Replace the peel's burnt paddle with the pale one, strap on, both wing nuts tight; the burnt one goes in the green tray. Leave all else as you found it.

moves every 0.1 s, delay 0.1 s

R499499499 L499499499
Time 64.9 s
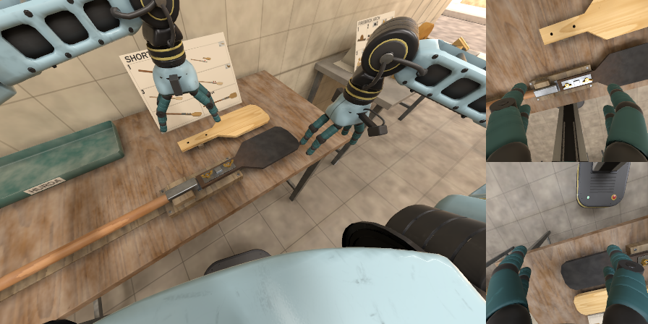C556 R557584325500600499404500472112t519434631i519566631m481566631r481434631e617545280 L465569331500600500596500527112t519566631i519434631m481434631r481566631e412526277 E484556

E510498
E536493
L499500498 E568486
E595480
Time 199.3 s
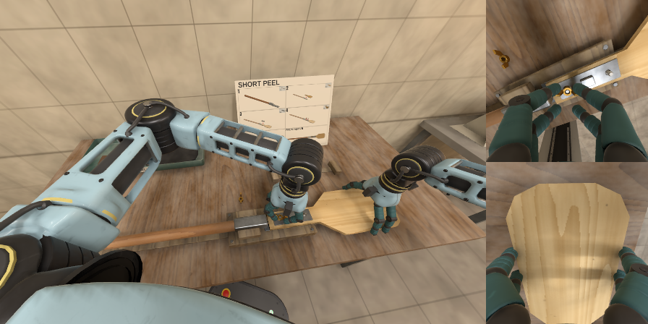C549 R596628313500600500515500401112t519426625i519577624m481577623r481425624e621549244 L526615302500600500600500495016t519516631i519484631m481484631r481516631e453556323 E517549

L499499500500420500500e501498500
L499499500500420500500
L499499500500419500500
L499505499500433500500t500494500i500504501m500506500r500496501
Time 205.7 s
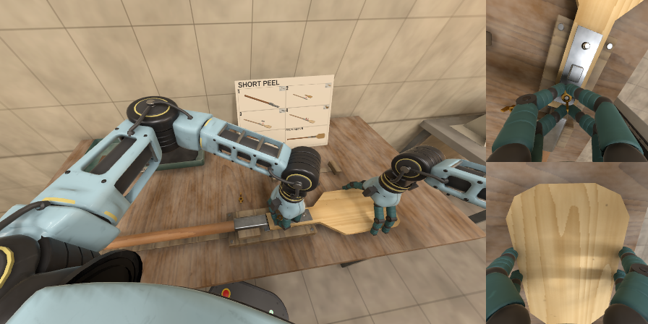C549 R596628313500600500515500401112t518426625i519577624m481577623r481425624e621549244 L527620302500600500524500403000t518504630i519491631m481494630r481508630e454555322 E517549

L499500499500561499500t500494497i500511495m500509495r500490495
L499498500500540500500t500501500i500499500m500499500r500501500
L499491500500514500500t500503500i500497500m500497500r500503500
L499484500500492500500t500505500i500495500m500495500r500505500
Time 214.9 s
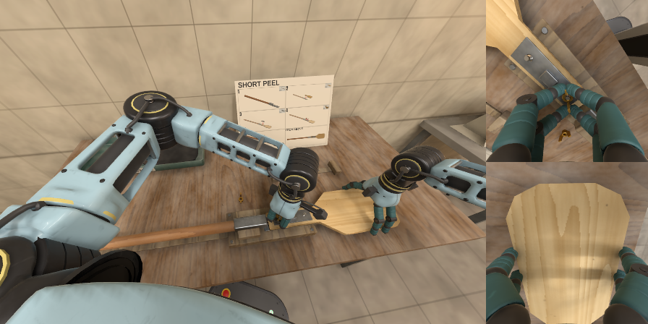C549 R596628313500600500515500401112t519426625i519577624m481578623r481425625e621549244 L526621302500600500442500419000t519505629i519492631m481497629r481510631e454553322 E517549

hold
hold
Lt500490495i500521489m500516491r500479490
L498496499t500501500i500501500m500501500r500501500
L498490500t500502500i500498500m500498500r500502500
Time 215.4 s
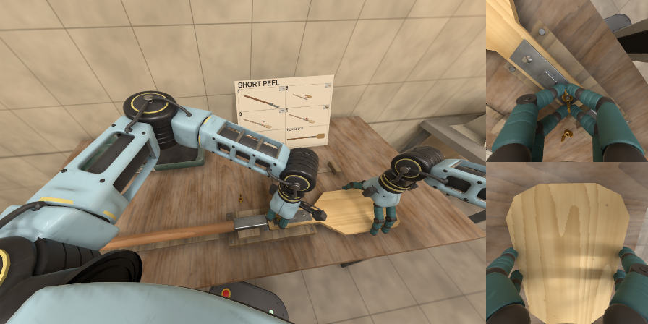C549 R596628312500600500515500401112t519426625i519577624m481578623r481425625e621549244 L526621302500600500441500420000t519505629i519491631m481496630r481511631e454552322 E517549

L496483501500498500500t500504500i500497500m500496500r500504500
L490480504500484500500t500508500i500494499m500490499r500506499e490487500
L483482509500467500500t500509501i500494499m500489500
L476488513500451500500m500491501r500503500
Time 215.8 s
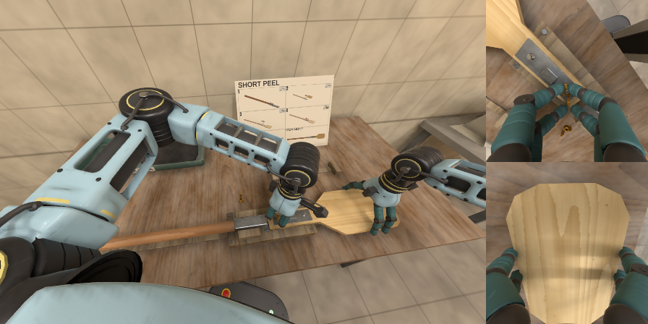C549 R596628312500600500515500401112t519426625i519577624m481578623r481425625e621549244 L524616303500600500452500412013t519513630i519485631m481488630r481517631e451549322 E517549

L472493516499440500500i500498500
L469498517499434500500t499501501
L468501518500431501500t499501501r500499500
L468503518500430501500
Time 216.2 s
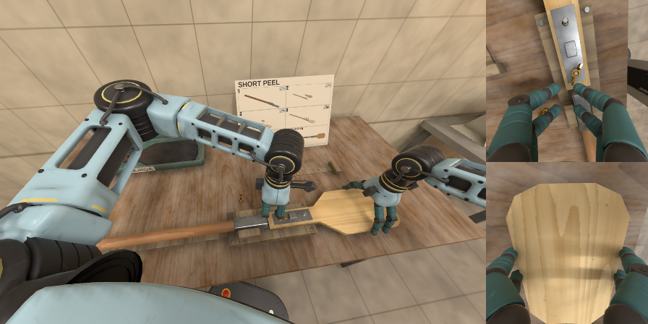C549 R596628313500600500515500401112t519426625i519577624m481578623r481425625e621549244 L515614309501600500520500402018t519517631i519483631m481483631r481518631e440547323 E517549

L469504518500430501500e469498497
L469504518500430500500e469497495
L469504518500430501500
L469504517500432501500
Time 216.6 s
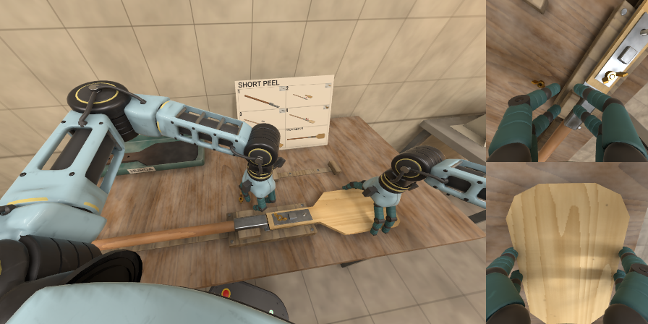C549 R596628313500600500515500401112t519426625i519577624m481578623r481425625e621549244 L506615314501600500577500437019t518517631i519483631m481483631r481517631e430547321 E517549

L471503516500437501500
L479502511500453500500
L487501507500471500500
hold
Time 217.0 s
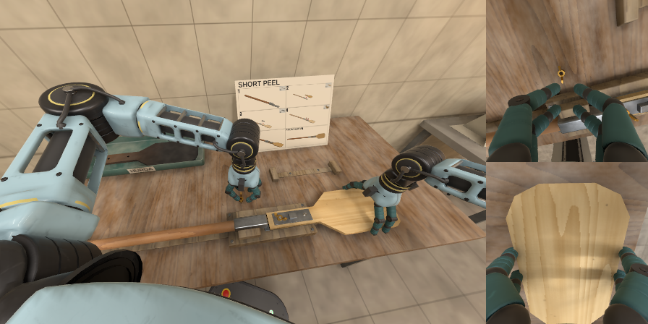C549 R596628313500600500515500401112t519426625i519577624m481578623r481425625e621549244 L498616319501600500600499496019t518517631i519483631m481483631r481517631e422548319 E517549

hold
hold
hold
hold
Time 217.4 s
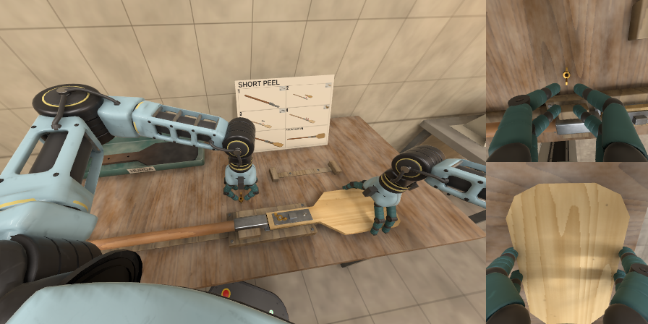C549 R596628313500600500515500401112t519426625i519577624m481578623r481425625e621549244 L497616319500600500600500503019t518517631i519483631m481483631r481517631e422548319 E517549

hold
hold
L500500498
hold
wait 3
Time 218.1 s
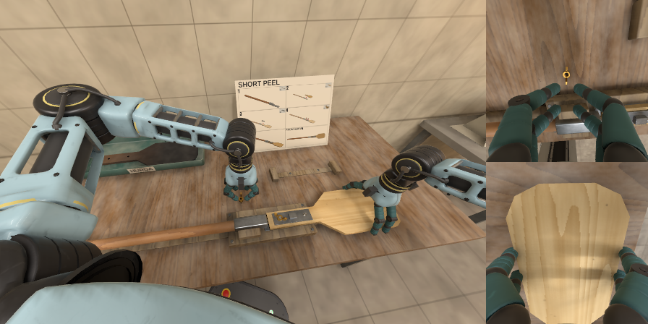C549 R596628313500600500515500401112t519426625i519577624m481578623r481425625e621549244 L497616319500600500600500503019t518517631i519483631m481483631r481517631e422548319 E517549

L499515506
L498529512500501500500
L498537513
L498535511t500495500i500505500m500505500r500495500e504512502
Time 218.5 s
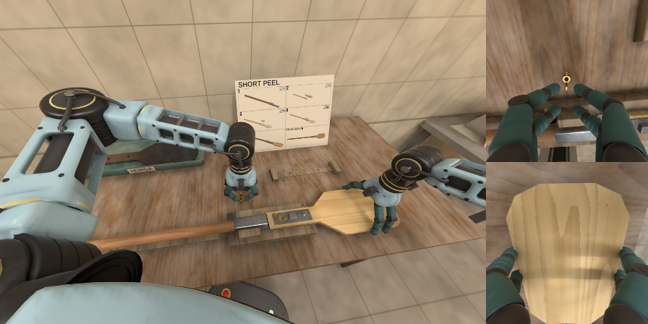C549 R596628313500600500515500401112t519426625i519577624m481578623r481425625e621549244 L497623322500600499600500502019t518517631i519483631m481483631r481517631e423551320 E517549

Re500499500 L498530506
L499524502t500495500i500505500r500495500e505508502
L500515500t500495500i500505500m500505500r500495500
Lt500495500i500505500m500505500r500495500
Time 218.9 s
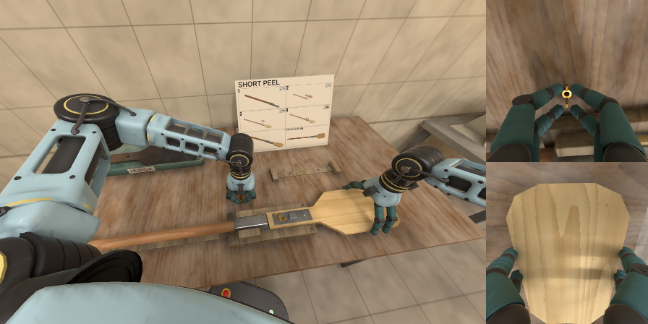C549 R596628313500600500515500401112t519426625i519577624m481578623r481425625e621548244 L497632324500600499600500502007t518511631i519488631m481488631r481512631e424553320 E517549

Lt500495500i500505500m500505500r500495500
Lt500495500i500505500m500505500r500495500
Lt500498499i500503499m500502499r500497499
Lt500495497i500508496m500507496r500493496
Lt500492496i500513494m500512494r500488494
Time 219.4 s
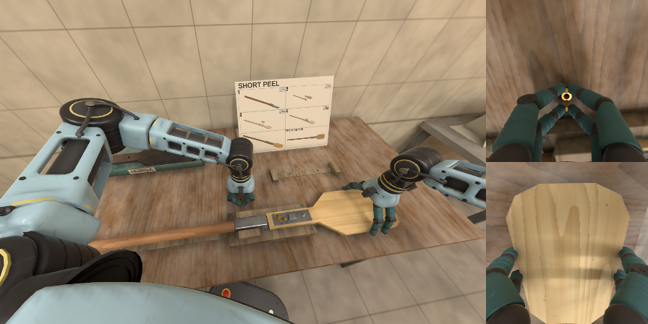C549 R596629313500600500515500401112t519426625i519577624m481578623r481425625e621549245 L497633324500600500600500502000t518508631i519491631m481491631r481508631e424555320 E517549

Lt500492496i500513494m500513494r500487494
L500495500r500488494
L501485499
L505474498500490500500
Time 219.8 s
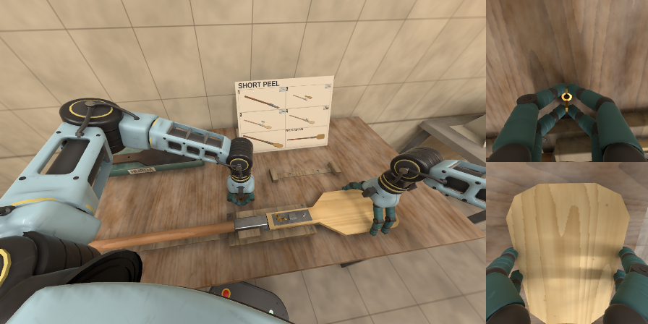C549 R596629313500600500515500401112t519426625i519577624m481578623r481425625e621549244 L497632324500600500600500502000t518507631i519492631m481492631r481507631e424554320 E517549

L512464496500473500500
R499501499 L521460495500456500500
L529460493500443501500
L537468491500437501500e535483505
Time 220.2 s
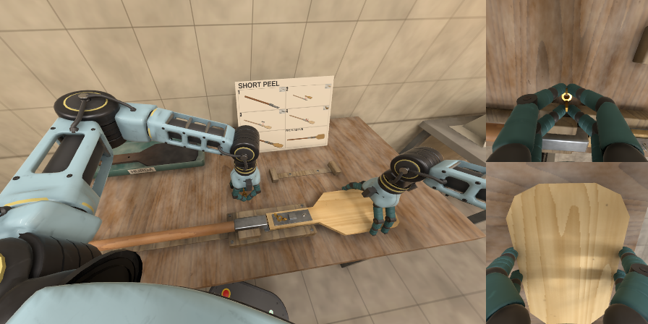C549 R596629313500600500515500401112t519426625i519577624m481578623r481425625e621549244 L503620322500600500591500541000t518507631i519492631m481492631r481507631e428550321 E517549

L543478489500434500500
L548488488500433500500
Ri501459510m501455510r501527508 L551494487500433500500
L552497487500433500500
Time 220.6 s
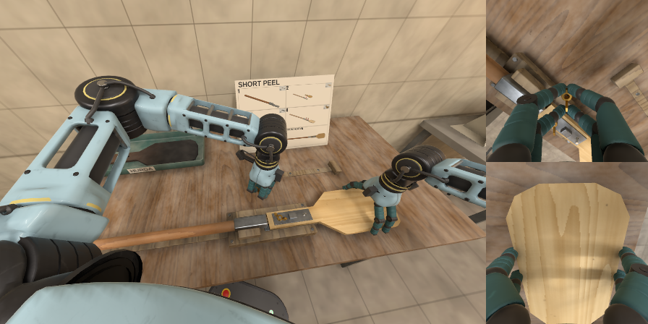C549 R596628313500600500515500401112t519426625i519577624m481578623r481425625e621548244 L517614319499600500541500591000t518507631i519492631m481492631r481507631e442545322 E517549

L553498487500432499500
L553499487501432499500
L553499486501432499500
L553499486501433499500
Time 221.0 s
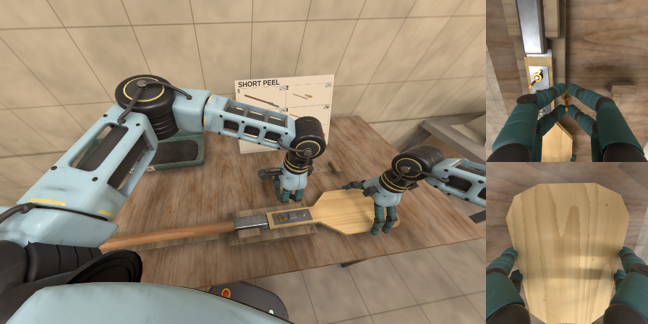C549 R596628312500600500515500401112t519426625i519577624m481577623r481425625e621548244 L535613315499600500467500594000t518507631i519492631m481492631r481507631e460545320 E517549

L553499487501433499500
L544499489501444499500
L528499492500464499500
hold
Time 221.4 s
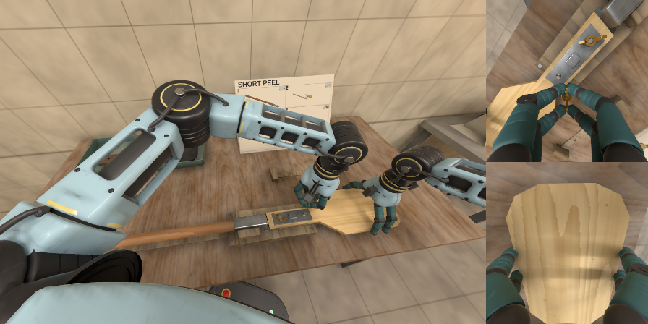C549 R596628313500600500515500401112t519426625i519577624m481577623r481425625e620548244 L550613311499600500416499554000t518507631i519492631m481492631r481507631e474545315 E517549

hold
hold
L499500500501499499500i500513494r500489495
hold
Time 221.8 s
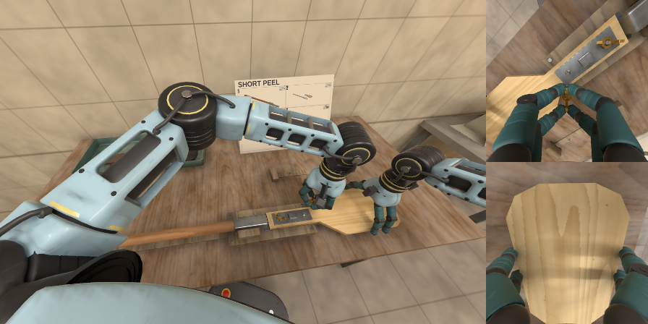C549 R596628313500600500515500401112t519426625i519577624m481577623r481425625e621548244 L551613311500600500414500552000t518507631i519492631m481492631r481507631e475546315 E517549

hold
hold
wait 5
L493502491
L488504484
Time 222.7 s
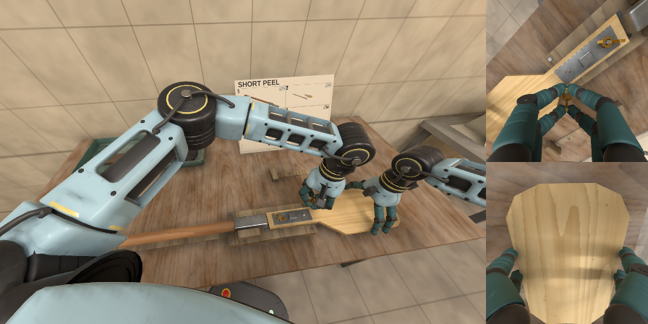C549 R596628313500600500515500401112t519426625i519577624m481577623r481425625e621548244 L550613311500600500414500551000t518507631i519492631m481492631r481507631e475545315 E517549

L486504482
L487504484499500500500
L492505490
L495507494
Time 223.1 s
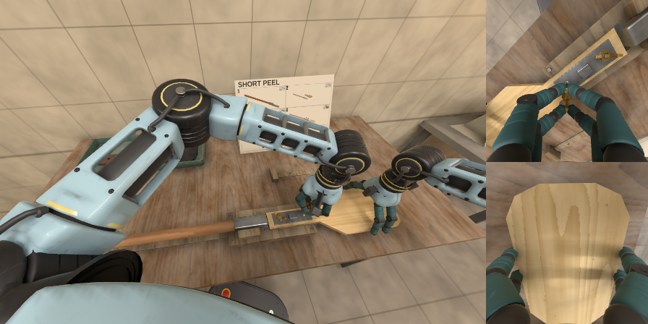C549 R596628313500600500515500401112t519426625i519577624m481577623r481425625e621548244 L547614306500600500414500551000t518507631i519492631m481492631r481507631e472545316 E517549

L498508497
L498508499
L499507500
L499506500i500514493
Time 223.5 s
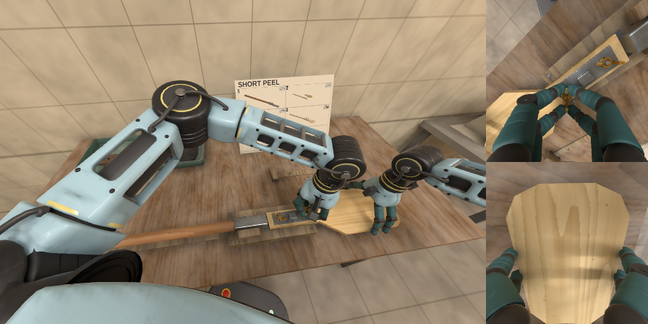C549 R596628313500600500515500401112t519426625i519577624m481577623r481425625e621548244 L546617305500600500414500551000t518507631i519492631m481492631r481507631e472546316 E517549

L499505499
hold
hold
hold
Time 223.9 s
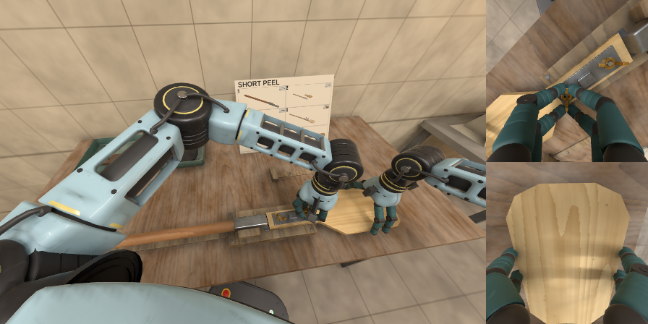C549 R596628313500600500515500401112t519426625i519577624m481577623r481425625e621548244 L546619305500600499414500551000t518507631i519492631m481492631r481507631e472547316 E517549

L499499500
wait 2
L499501500
L499502500500504500500
L499502500500525500500
L500502500500548500500
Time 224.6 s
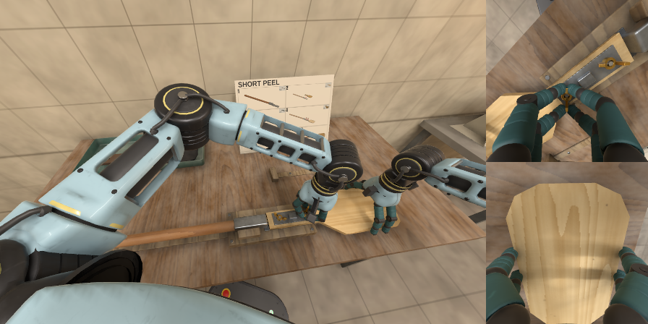C549 R596628313500600500515500401112t519426625i519577624m481577623r481425625e621548244 L546619305500600500418500557000t518507631i519492631m481492631r481507631e472547316 E517549

L500502500500566500500
L500502500500575500500
L500502499500578500500
L500502499500580500500
